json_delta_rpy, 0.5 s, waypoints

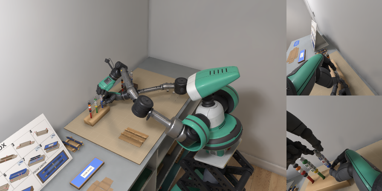R 722 264 77, 17 91 -36, 98 -18 1, 0, tips 17 36 124, 17 55 125, 7 45 63, -10 43 56, -22 42 51. L 720 272 172, 40 0 -92, -1 -100 0, 9, tips 15 -29 125, 15 -64 125, 6 -43 74, -10 -40 66, -22 -39 60. Base. Camera -313 1120 1092, 51 -63 -58, -78 -63 1

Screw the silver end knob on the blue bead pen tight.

{"right": {"position": {"x": 0.0, "y": -0.2, "z": 0.0}, "thumb": {"thumb_x": 2.3, "thumb_y": 17.0, "thumb_z": -6.1}, "index": {"index_x": 2.0, "index_y": -15.3, "index_z": -5.8}, "middle": {"middle_x": 0.0, "middle_y": 0.2, "middle_z": 0.4}, "ring": {"ring_x": -0.1, "ring_y": 0.2, "ring_z": -0.1}, "little": {"little_x": 0.3, "little_y": 0.0, "little_z": -0.1}}, "left": {"position": {"x": 0.3, "y": 0.8, "z": -1.2}, "rotation": {"roll": 0.0, "pitch": 0.2, "yaw": -0.1}, "grip": 0.01, "thumb": {"thumb_x": 0.0, "thumb_y": -6.0, "thumb_z": 0.0}, "index": {"index_x": 0.0, "index_y": 5.0, "index_z": 0.0}, "middle": {"middle_x": -0.1, "middle_y": 0.0, "middle_z": 0.1}, "ring": {"ring_x": 0.0, "ring_y": 0.0, "ring_z": 0.3}, "little": {"little_x": 0.2, "little_y": -0.1, "little_z": 0.0}}, "base": {"forward": 0.2, "left": 0.0, "turn_left": 0.0}}
